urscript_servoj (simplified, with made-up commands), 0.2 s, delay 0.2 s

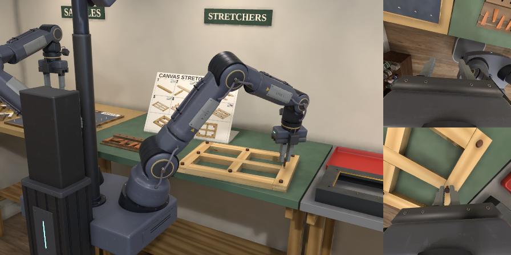R joints 42 20 9 82 -12 65 -73, 427 -498 60, 12 10 -99, 66 -75 0, 13. L joints -27 -31 -24 100 -34 108 2, 202 397 240, 0 0 -100, 12 -99 0, 59. Torso joints 452. Base. Camera -840 -816 560, 83 46 -30, 49 -87 2
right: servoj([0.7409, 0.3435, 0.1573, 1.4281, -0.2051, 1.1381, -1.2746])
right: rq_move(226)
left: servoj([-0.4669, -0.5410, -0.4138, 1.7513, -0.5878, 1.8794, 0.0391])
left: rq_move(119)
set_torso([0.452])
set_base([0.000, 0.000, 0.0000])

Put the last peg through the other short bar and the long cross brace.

right: servoj([0.7697, 0.3561, 0.1592, 1.4632, -0.1753, 1.0713, -1.3082])
right: rq_move(255)
set_base([0.000, 0.000, -0.0001])
